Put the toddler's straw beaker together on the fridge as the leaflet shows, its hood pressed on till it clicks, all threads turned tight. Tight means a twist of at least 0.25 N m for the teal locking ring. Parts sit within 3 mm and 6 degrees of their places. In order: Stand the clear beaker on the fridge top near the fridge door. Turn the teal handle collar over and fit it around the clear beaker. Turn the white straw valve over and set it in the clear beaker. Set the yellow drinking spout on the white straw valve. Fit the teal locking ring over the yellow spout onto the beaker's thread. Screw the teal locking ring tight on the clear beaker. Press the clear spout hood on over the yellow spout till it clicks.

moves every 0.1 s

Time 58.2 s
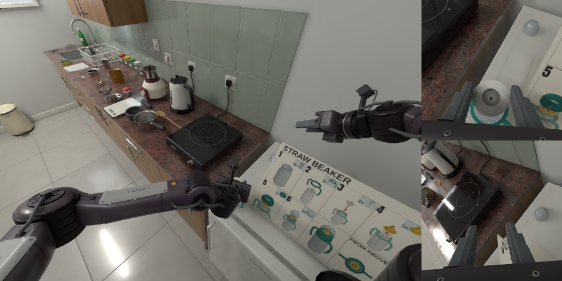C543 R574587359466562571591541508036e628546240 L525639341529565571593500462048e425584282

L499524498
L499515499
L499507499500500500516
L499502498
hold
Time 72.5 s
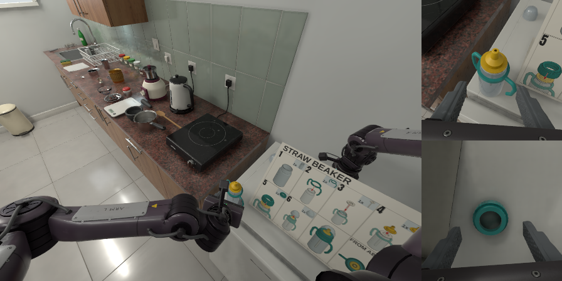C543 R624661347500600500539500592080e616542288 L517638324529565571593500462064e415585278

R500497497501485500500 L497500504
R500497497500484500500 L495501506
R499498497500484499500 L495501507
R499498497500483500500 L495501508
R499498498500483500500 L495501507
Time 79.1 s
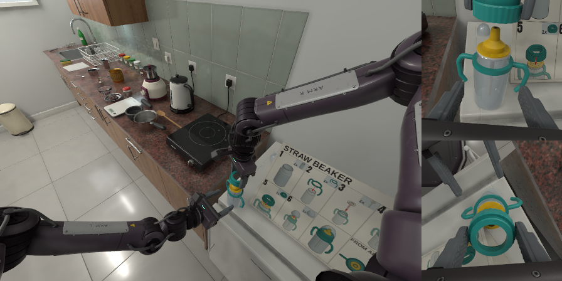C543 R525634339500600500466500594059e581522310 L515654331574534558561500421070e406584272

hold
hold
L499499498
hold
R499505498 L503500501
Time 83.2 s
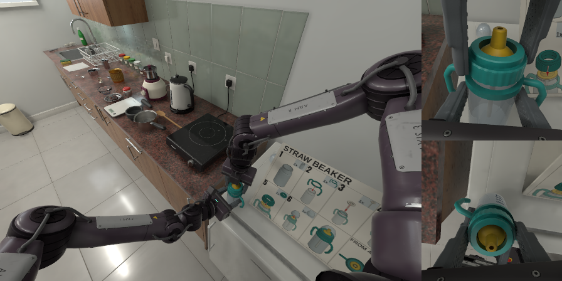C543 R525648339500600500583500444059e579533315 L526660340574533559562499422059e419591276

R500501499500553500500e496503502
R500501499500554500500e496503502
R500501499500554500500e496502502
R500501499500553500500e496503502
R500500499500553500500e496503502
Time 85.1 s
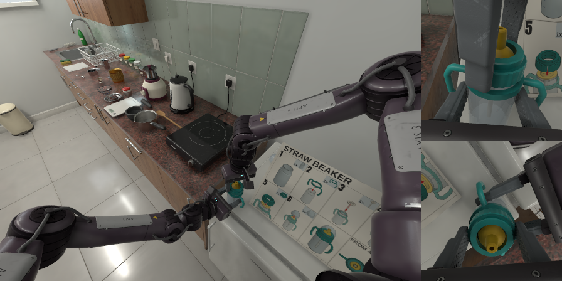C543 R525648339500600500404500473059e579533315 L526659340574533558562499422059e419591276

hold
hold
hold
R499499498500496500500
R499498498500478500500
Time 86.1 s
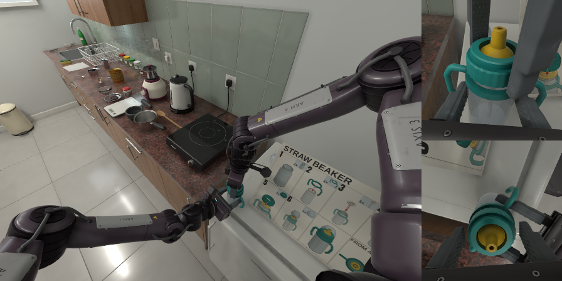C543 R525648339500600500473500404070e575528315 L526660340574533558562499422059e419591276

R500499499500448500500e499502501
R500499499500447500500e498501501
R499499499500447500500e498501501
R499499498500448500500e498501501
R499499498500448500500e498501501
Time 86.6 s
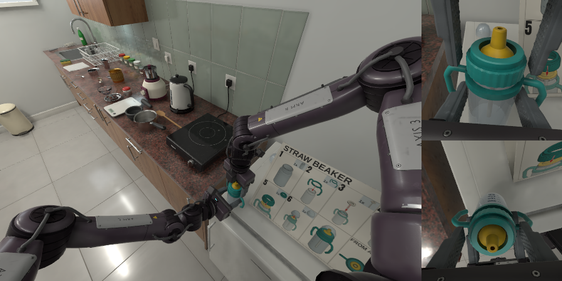C543 R525648339500600499566499425070e575528315 L526659340574533558562499422059e419590276

R500499499501448500500e499501501
R500500499501448501500e499501501
R499500498500447500500e499500501
R499499498500447500500e498502501
R499499499500448500500e498502501
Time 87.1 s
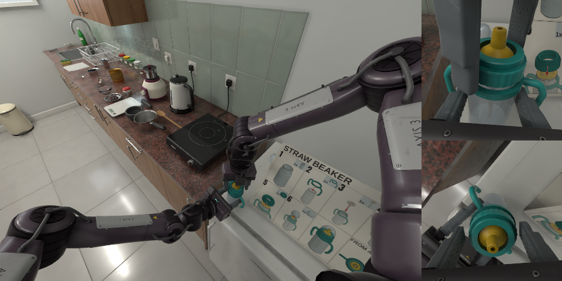C543 R525648339500600500599500516070e575528315 L526659340574533558562499422059e419590276

R500499499500448500500e498501501
R500499499500448500500e499500501
R500499499500448500500e499500501
R499499499500448500500e498503502
R499499498500447500500e499501501
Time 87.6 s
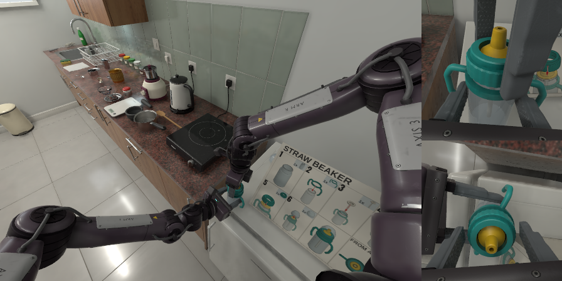C543 R525648339500600499541501591070e575529315 L526660340574533558562499422059e419591276

R499499498500447500500e498501501
R499499499500448500500e498501501
R500499499500452500500e498501501
R500499499500470500500
R499499499500489500500
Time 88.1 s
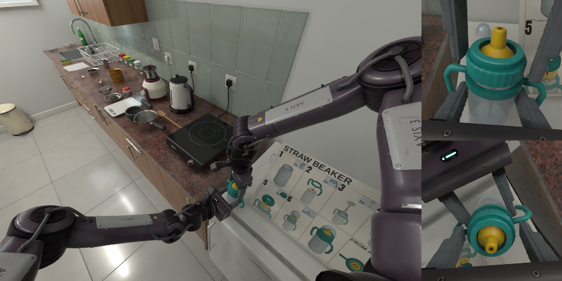C543 R525648339500600499466501594070e575528315 L526659340574533558562499422059e419591276

hold
R500499498501500500460
R500499498501501500460
R500499499500501500460
R499499499
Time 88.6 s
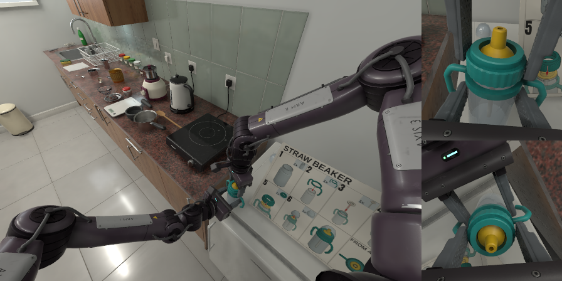C543 R525648339500600500466500594060e575528315 L526659340574533558562499422059e419591276

R499499499500500500460
R499499499500500500490
R499499499500500500490
R499499499500500500490
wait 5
R499500498
R499501498500503500500
R499501499500522500500
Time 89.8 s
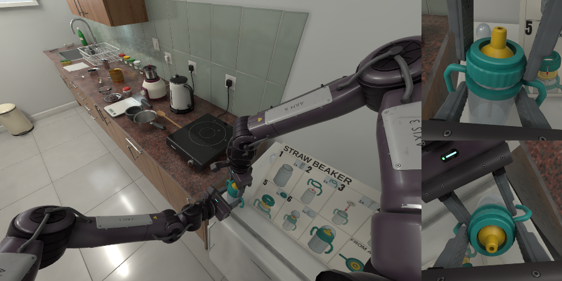C543 R525648339500600500471500596059e575528315 L526659340574533558562499422059e419591276

R499501499500542500500e507515503
R499501499500551500500
R500501499500553500500
R499501499500553500500e502504501
R499501499500553500500e498500501
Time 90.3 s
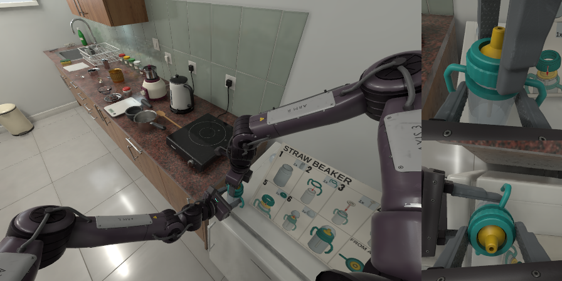C543 R525648339500600499562500579059e579533315 L526659340574533558562499422059e419591276

R499501499500553500500e498500501
R499501499500553500500e498501501
R499501499500554500500e499501501
R499501499500554500500e497503502
R499500499500553500500e497503502
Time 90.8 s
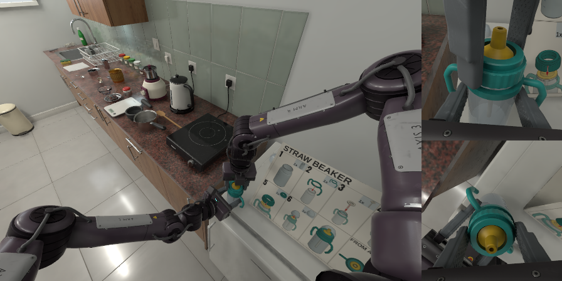C543 R525649339500600500600500490059e579533315 L526660340574533558562499422059e419591276

R499500499500553500500e498501501
R499500499500553500500e498500501
R499500499500553500500e496502502
R499500499500553500500e497502502
R499500499500552500500e498502501
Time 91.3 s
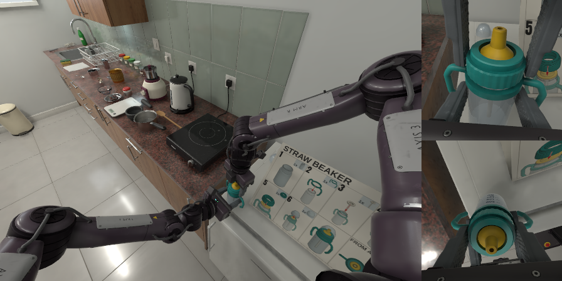C543 R525649339500600500545500411059e579533315 L526660340574533558562499422059e419591276

R499500499500552500500e498501501
R499500499500553500500e498500501
R499499499500553500500e498501501
R499499499500552500500e498502501
R499499499500552500500e498501501
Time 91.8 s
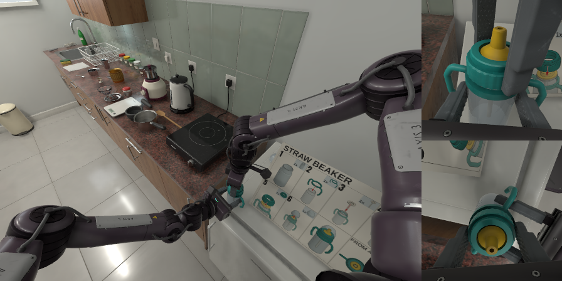C543 R525649339500600500450500413059e579533315 L526659340574533558562499422059e419590276

R499499499500553500500e499500501
R499499499500553500500e499500501
R499499499500549500500e498501501
R499499499500530500500
hold
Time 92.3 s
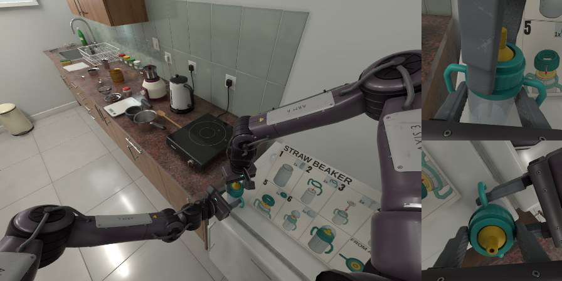C543 R525649339500600499404500471059e579533315 L526659340575533557561499421059e419590276

hold
hold
R499499499500502500513
hold
hold
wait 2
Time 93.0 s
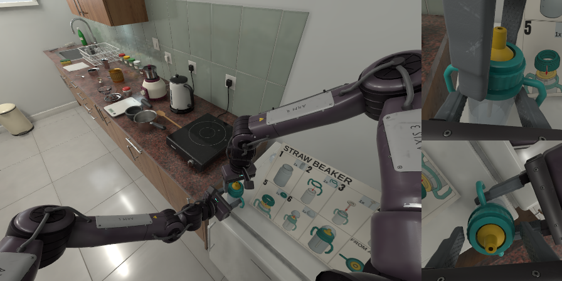C543 R525649339500600499404500472072e578533315 L526659340574533558562499422059e419590276

hold
R500499498500489500500
R500499498500467500500
R499499499501452500500
R499499499501448500500
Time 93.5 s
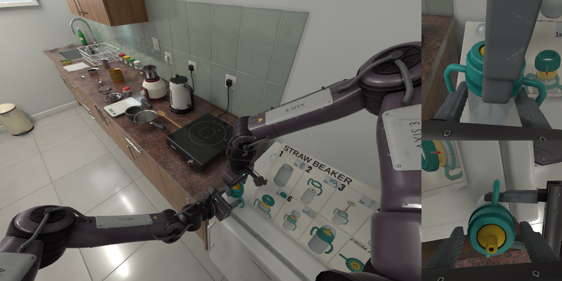C543 R525649339500600500431500428072e576530315 L526659340574533558562499422059e419590276

R499499499500448500500e494496501
R500499498500448500500e499501501
R500499498500448500500e499502501
R500499499500447500500e498502501
R500499499500447500500e498501501
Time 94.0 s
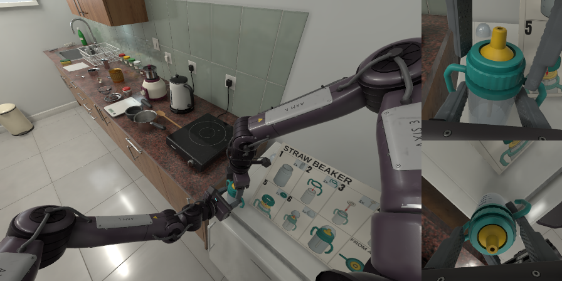C543 R525649339500600500523500403072e575529315 L526659340574533558562499422059e419591276

R499499498500448500500e498501501
R499499498500460500500
R500499499500481500500e497503502
R499499499
hold
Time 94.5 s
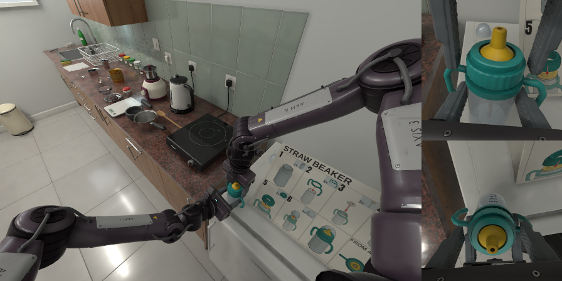C543 R525649339500600499565500424072e576529315 L526660340574533558562499422059e419591276

hold
hold
hold
R500499498
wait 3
R499488499
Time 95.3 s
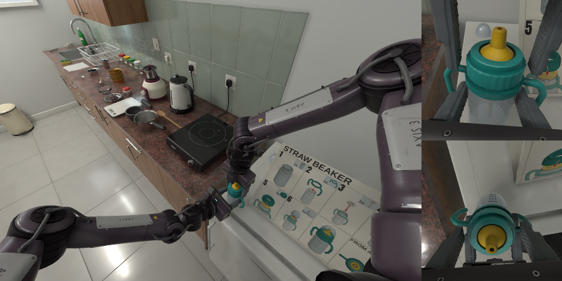C543 R525649339500600499564500423072e576529315 L526660340574533558562499422059e419591276

R500476499501499500500
R503465501501498500500
R508458503502496500506
R517457508504491500500e525487482
R527460511506487499500e532493479
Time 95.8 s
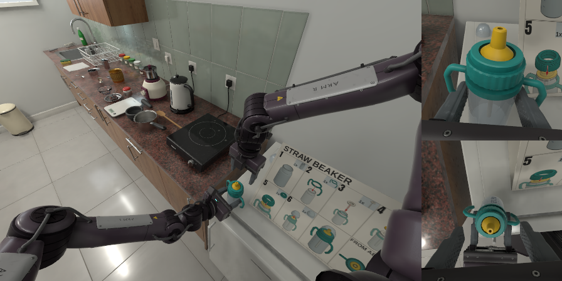C543 R531628342499600504572504431072e585520307 L526660340574533558562499422059e419591276

R533462513507485499500
R536464512507484499500
R537466510507484499500
R539468509508484499500
R539471508508484499500e531504466
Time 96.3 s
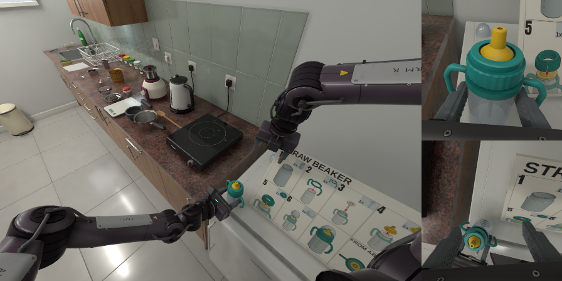C543 R551610349496598518589512457078e604518290 L526660340574533558562499422059e419591276

R539475507508484499500
R539478506508484499500
R539481505508484499500
R536486505507484499500e522525475
R532491504506485499500e515519479
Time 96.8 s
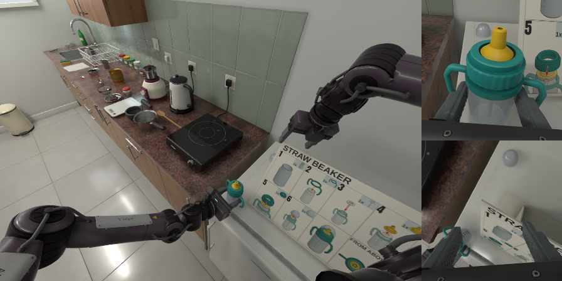C543 R571600353489595530598516488078e620530273 L526659340574534558562499422059e418591276

R531494504507486498500e511510477
R531497504508485499500e507501475
R532500503507485499500
R531506503507484499500
R529512505508484499500
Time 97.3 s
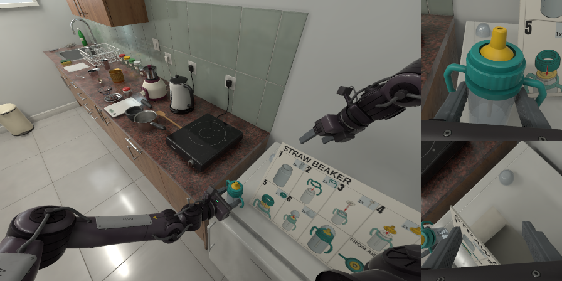C543 R588601357480590538597514519078e624530259 L526660340574533558562499422059e418591276

R527516507508484500500
R524521508508484500500
R521527509508483499500
R517533510508483499500
R514538512508484500500
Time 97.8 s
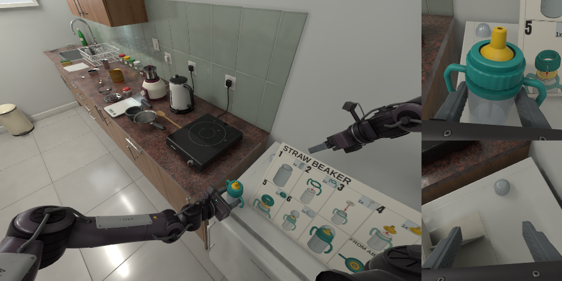C543 R600616363467584542586509550078e625532259 L525660340574533558562499422059e418591276

R510542513508485500500
R505545514507486500500
R499546517507488499500
R495545520506490499500
R490541525504492499500
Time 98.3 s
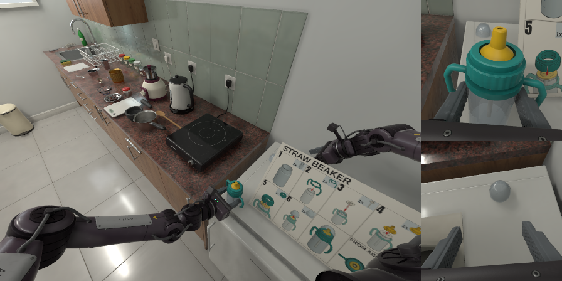C543 R601642373457580543571501570078e625551271 L525660340574533558562499422059e418591276

R484537529502496500500
R480532531501498500500
R477529533e471541538
R477525531
R481519526
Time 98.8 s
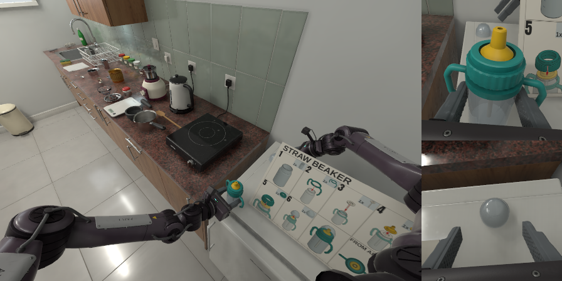C543 R590659390455579542569501572078e613576288 L525659340574533558562499422059e418590275

R488512516
R495503506
hold
hold
hold
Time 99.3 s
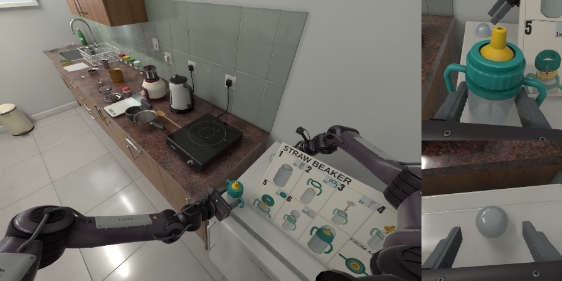C543 R589661394456579542569500572078e608579293 L525659340574533558562499422059e418590276

R496506501
R493513504
R491517505
R492517505501501500500
R492516505
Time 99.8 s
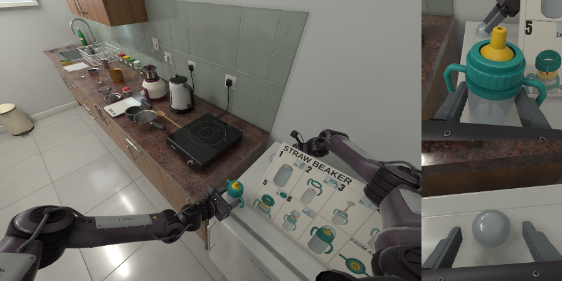C543 R585669397456579543570500572078e602583298 L526659340574533558562499422059e418590275

R493515504500500500460
R495508502500500499460
R497502499500500499460
R499499497
R499498497501500500460
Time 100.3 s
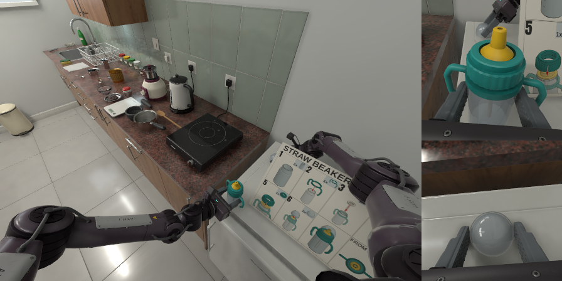C543 R584673398456579543569500572056e596585302 L526659340574533558562499422059e418590275

R499498497501500500460
R499498497500500500490
R498498497500500500490
R498498498500500500490
hold
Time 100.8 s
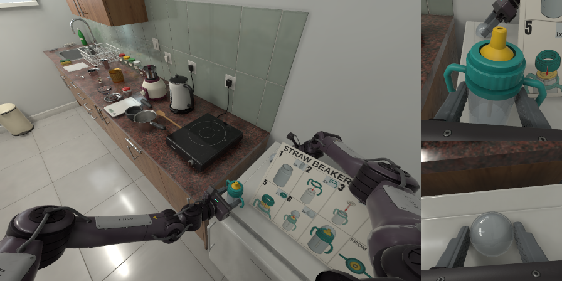C543 R584673399456579543569500572056e596585302 L526659340574533558562499422059e418590276

hold
hold
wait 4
R498497496
hold
hold
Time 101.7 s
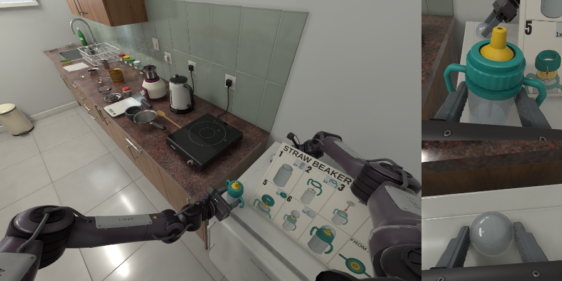C543 R584673398456579543569500572056e597585301 L526659340574533558562499422059e418590276

R498498497
hold
R499497497
R499488497
R498478496
R496466494
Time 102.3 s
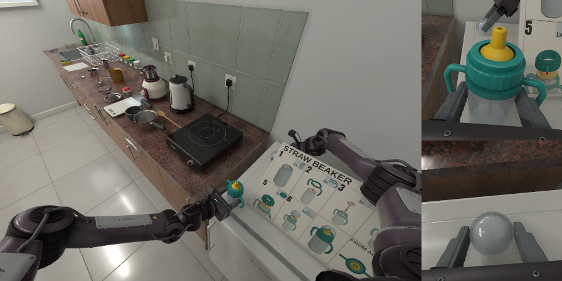C543 R584667398456579543569500572056e601583299 L526659340574533558562499422059e418590275

R493457492500499500500
R491451490500498500500
R489448488500497501500
R487448487500497501500
R486448486500497500500
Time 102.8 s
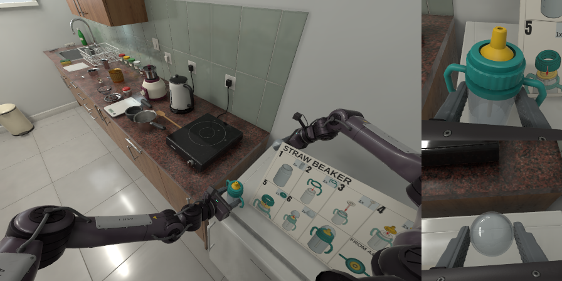C543 R578640393454579541567499575056e613573290 L526659340574533558562499422059e418591276

R485449485500497500500
R485450484500497500500
R483451482500496500500
R480453481500496501500
R476457478500495501500
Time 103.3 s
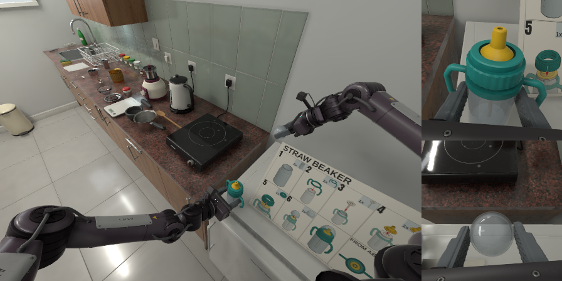C543 R569614384452578539562499579056e619563284 L526659340574533558562499422059e418591276

R472461473500494500500
R468472468500493500500
R464486465500492500500
R463502464499492500500
R463516465500492500500
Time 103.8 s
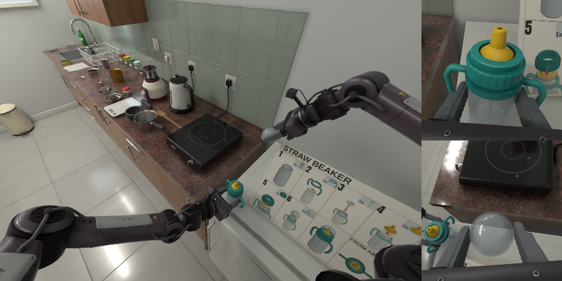C543 R551606366448579532551499586056e622558279 L526659340574533558562499422059e418591276

R466526467500493501500
R468530469500493501500
R469532470500493500500
R469534470500494500500
R469533469500494500500
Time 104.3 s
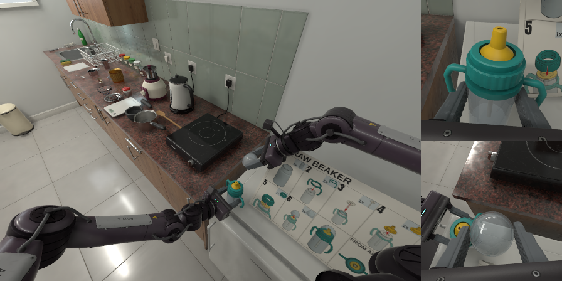C543 R534624350444579525539500592056e623559277 L526659340574533558562499422059e418591276

R469529469500493500500
R473521472501494500500
R478514477500495500500
R487506487
hold
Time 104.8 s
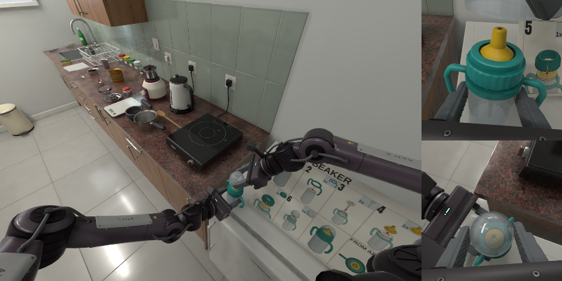C543 R523633339442579520531499595056e622564280 L526659340574533558562499422059e418591276

hold
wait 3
R500500500
hold
hold
hold
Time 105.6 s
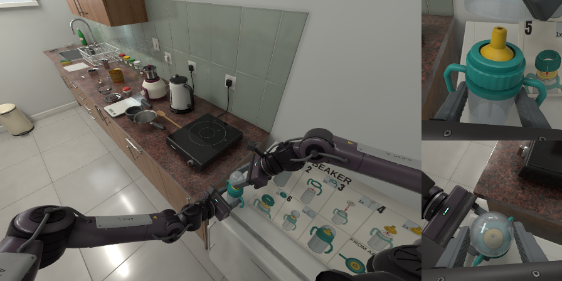C543 R523633339442579520531500595056e621564280 L526659340574533558562499422059e418591276

R500506498
R500513498501500500500
R500517499
R500518499
R500515499
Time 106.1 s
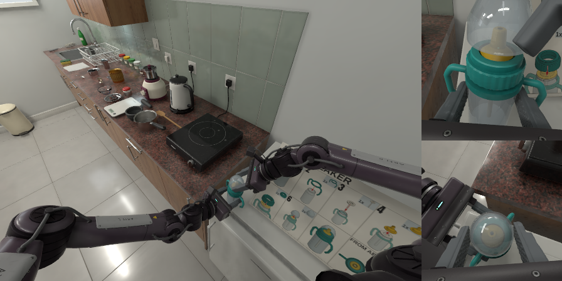C543 R524640339442579520531499595056e621567280 L526659340574533558562499422059e418591276

R500510499
R500508498
R500510499
R500512499
R500516498
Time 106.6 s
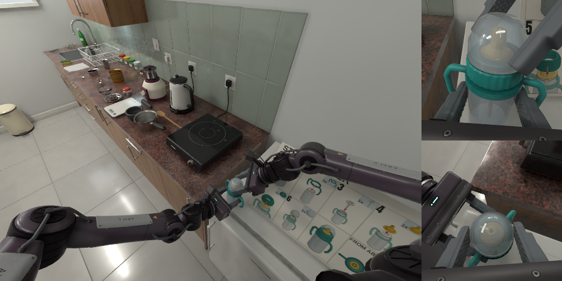C543 R523644340440578520531499595056e620568281 L525660341574533559562499422059e418591277

R500517499
hold
hold
R500509498 L500501499
R500502498 L500503499
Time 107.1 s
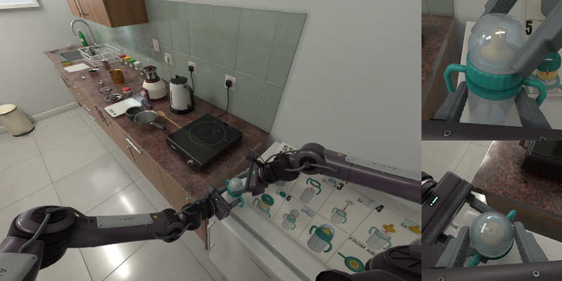C543 R523644341440577520531499595056e621568281 L526660341574533559562499422059e419591277

R500496498
R500492498 L499504499
R500491498 L499504499
L497504498500500501500
hold
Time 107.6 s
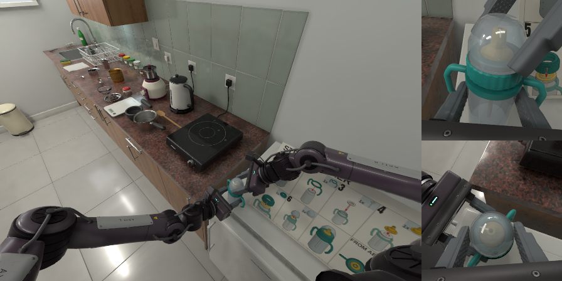C543 R524644339443579520532499595056e620568280 L526659340575532558562499421059e418591275

hold
R498496499 L497503499
R498499500500499501516 L497502500499500502513
R499499500 L498501500
L499500499
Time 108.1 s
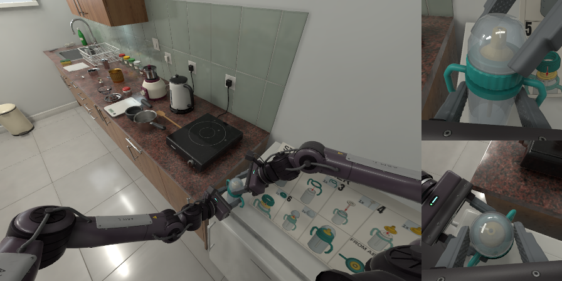C543 R523644339442579520531499595061e620568280 L526659340574533558562499421059e418591276

R500499498 L499499498500500500500
hold
hold
hold
hold
R503491497 L492495493
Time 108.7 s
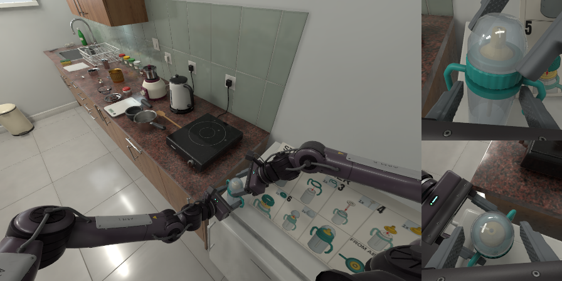C543 R524643339442579520531499595072e620568280 L525659340574533558562499421072e418591276

R506482496 L483492487
R508474495 L475490480
R509468495 L470492476e473487491
R509462497 L466500474e473492486
R506459500 L466509472e472504476
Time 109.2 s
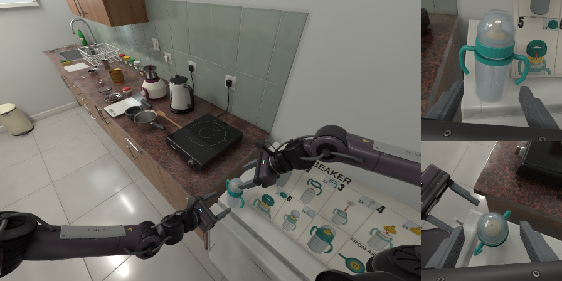C543 R529627338442579520531499595072e624558275 L510657328574534558562500422072e405586271

R504457502 L466515471e474510471
R502455503 L465517471e475511468
R502454503 L465518471e478509468
R502456502 L467517472e480508468
R502463502 L472515477e485505474
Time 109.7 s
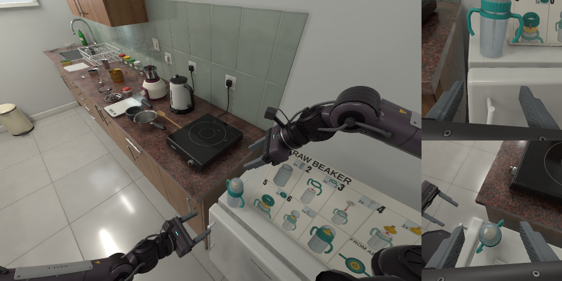C543 R531602340442579520531499595072e625554274 L492667313574533558562499422072e392590253

R501472502 L478512482e489504479
R500484501 L488506490e494502487
hold
L500499499
hold
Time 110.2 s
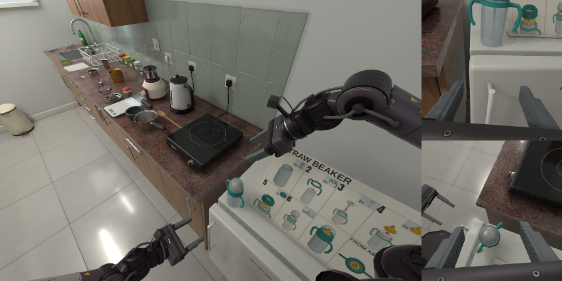C543 R531597341442579520531499595072e624555276 L488669309574533558562499421072e389592247

hold
hold
hold
L500499499
hold
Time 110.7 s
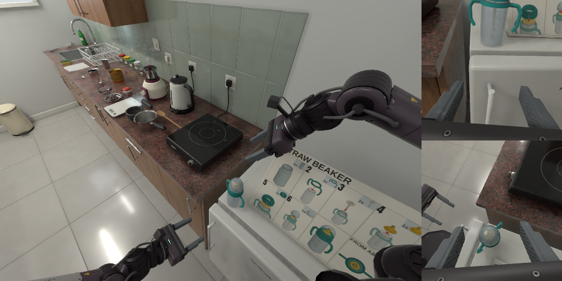C543 R531597341442579520531499595072e624555276 L488669309574533558562499421072e389592247

hold
hold
hold
hold
hold
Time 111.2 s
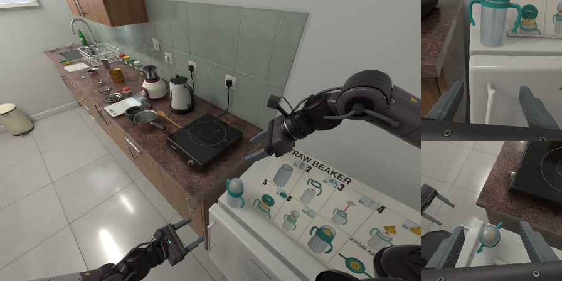C543 R531597341442579520531499595072e624555276 L488669309574533558562499421072e389592247

done
